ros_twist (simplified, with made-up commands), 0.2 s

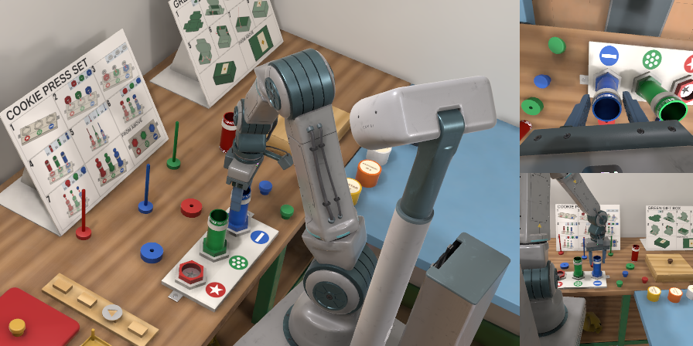R 397 -151 101, 0 0 -100, -32 95 0, 53. Base. Camera -344 1018 1367, 39 -65 -65, -78 -61 13

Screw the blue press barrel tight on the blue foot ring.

twist: {linear: {x: 0.000, y: 0.002, z: 0.003}, angular: {x: 0.00, y: 0.00, z: 0.04}}
gripper: {position: 0.053}
cmd_vel: {linear: {x: 0.000, y: 0.000}, angular: {z: 0.00}}
